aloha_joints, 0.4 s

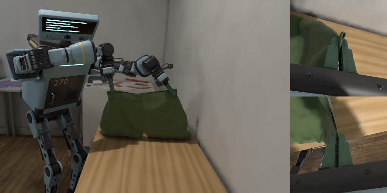R joints 126 17 -86 89 -87 91 33, 526 -19 1090, 19 7 -98, 63 -77 7, 3. L joints 108 13 -64 52 36 -79 -106, 780 199 1082, 66 21 -72, 55 -79 27, 4. Torso joints 437. Base. Camera 1331 -844 1370, -56 79 -26, 80 59 6
[1.887, 0.232, -1.117, 0.915, 0.627, -1.374, -1.842, 0.03, 2.194, 0.291, -1.498, 1.555, -1.527, 1.580, 0.579, 0.03, 0.437, 0.000, 0.000, 0.000]

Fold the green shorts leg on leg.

[1.886, 0.233, -1.117, 0.918, 0.627, -1.374, -1.842, 0.05, 2.195, 0.291, -1.498, 1.556, -1.527, 1.581, 0.581, 0.05, 0.437, 0.000, 0.000, 0.000]
